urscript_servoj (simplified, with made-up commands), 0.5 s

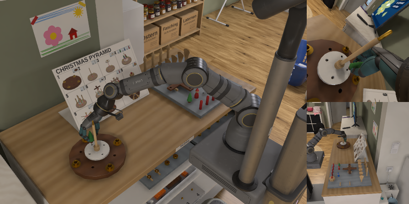R joints -39 48 1 69 -141 -35 117, 475 439 93, 3 5 -100, 27 96 6, 14, tips 12 26 104, 20 52 105, 4 52 105. Torso joints 584. Base. Camera -308 861 971, 56 -54 -63, -69 -72 1
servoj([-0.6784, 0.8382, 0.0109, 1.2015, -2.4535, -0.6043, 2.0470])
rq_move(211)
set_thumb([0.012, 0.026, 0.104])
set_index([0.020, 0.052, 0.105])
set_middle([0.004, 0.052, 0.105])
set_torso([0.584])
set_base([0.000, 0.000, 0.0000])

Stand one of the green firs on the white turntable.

servoj([-0.6842, 0.8326, 0.0115, 1.2296, -2.4535, -0.5638, 2.0252])
rq_move(255)
set_thumb([0.013, 0.038, 0.101])
set_index([0.019, 0.046, 0.103])
set_middle([0.005, 0.046, 0.102])
set_base([0.000, 0.000, 0.0004])
